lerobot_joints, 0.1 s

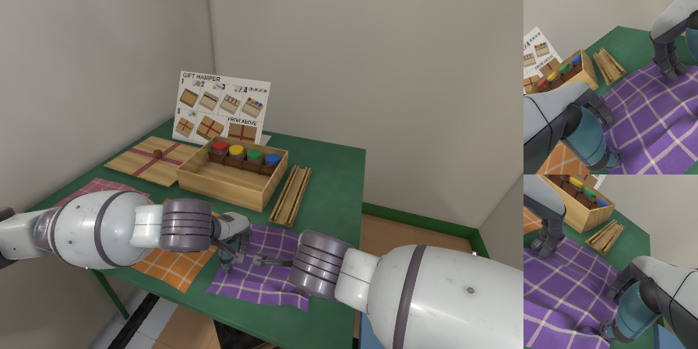R joints 131 58 -113 127 -136 66 -96, 669 -198 820, 0 0 -100, 100 -2 0, 41, tips 21 26 153, 30 88 154, 6 88 154. L joints 95 32 -72 120 34 -93 72, 671 -19 821, 0 0 -100, -100 9 0, 51, tips 21 -21 153, 30 -90 154, 6 -95 154. Torso joints 341. Base. Camera 312 -190 1376, 77 22 -60, 29 -96 1
{"right_j1.pos": 130.6, "right_j2.pos": 58.0, "right_j3.pos": -113.2, "right_j4.pos": 127.0, "right_j5.pos": -135.9, "right_j6.pos": 65.8, "right_j7.pos": -95.9, "right_grip.pos": 34, "right_thumb_x.pos": 21.2, "right_thumb_y.pos": 26.4, "right_thumb_z.pos": 153.3, "right_index_x.pos": 29.7, "right_index_y.pos": 87.7, "right_index_z.pos": 154.5, "right_middle_x.pos": 5.9, "right_middle_y.pos": 87.7, "right_middle_z.pos": 154.4, "left_j1.pos": 94.8, "left_j2.pos": 32.1, "left_j3.pos": -72.2, "left_j4.pos": 120.4, "left_j5.pos": 34.0, "left_j6.pos": -92.9, "left_j7.pos": 72.0, "left_grip.pos": 43, "left_thumb_x.pos": 21.3, "left_thumb_y.pos": -21.2, "left_thumb_z.pos": 153.3, "left_index_x.pos": 29.6, "left_index_y.pos": -90.1, "left_index_z.pos": 154.5, "left_middle_x.pos": 5.7, "left_middle_y.pos": -95.3, "left_middle_z.pos": 154.5, "t1.pos": 341.2, "forward.pos": 0.0, "left.pos": 0.0, "turn_left.pos": 0.0}

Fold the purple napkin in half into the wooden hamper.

{"right_j1.pos": 130.5, "right_j2.pos": 58.0, "right_j3.pos": -113.3, "right_j4.pos": 126.9, "right_j5.pos": -136.1, "right_j6.pos": 65.7, "right_j7.pos": -95.9, "right_grip.pos": 28, "right_thumb_x.pos": 21.2, "right_thumb_y.pos": 30.4, "right_thumb_z.pos": 153.3, "right_index_x.pos": 29.7, "right_index_y.pos": 82.7, "right_index_z.pos": 154.5, "right_middle_x.pos": 5.9, "right_middle_y.pos": 82.7, "right_middle_z.pos": 154.4, "left_j1.pos": 94.7, "left_j2.pos": 32.0, "left_j3.pos": -72.2, "left_j4.pos": 120.2, "left_j5.pos": 34.1, "left_j6.pos": -92.8, "left_j7.pos": 71.9, "left_grip.pos": 27, "left_thumb_x.pos": 21.3, "left_thumb_y.pos": -26.2, "left_thumb_z.pos": 153.3, "left_index_x.pos": 29.6, "left_index_y.pos": -85.1, "left_index_z.pos": 154.5, "left_middle_x.pos": 5.7, "left_middle_y.pos": -90.3, "left_middle_z.pos": 154.5, "t1.pos": 341.0, "forward.pos": 0.2, "left.pos": 0.1, "turn_left.pos": 0.0}
